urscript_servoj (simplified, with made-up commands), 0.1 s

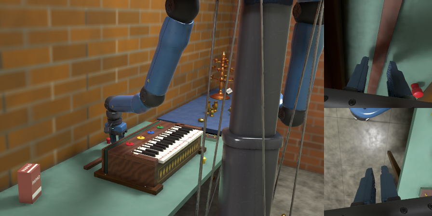R joints -10 -3 114 0 -112 24, 405 -158 186, 0 0 -100, 24 97 0, 15. L joints 36 18 59 11 -73 -68, 482 457 31, 16 -10 -98, 50 87 0, 36. Torso joints 785. Base. Camera -1137 321 677, 96 -4 -27, -3 -100 4
right: servoj([-0.1736, -0.0444, 1.9981, 0.0006, -1.9533, 0.4207])
right: rq_move(215)
left: servoj([0.6250, 0.3171, 1.0329, 0.1857, -1.2777, -1.1924])
left: rq_move(157)
set_torso([0.785])
set_base([0.000, 0.000, 0.0000])

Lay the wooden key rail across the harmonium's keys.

left: servoj([0.6245, 0.3267, 0.9917, 0.1871, -1.2442, -1.1979])
set_base([0.000, 0.000, 0.0001])
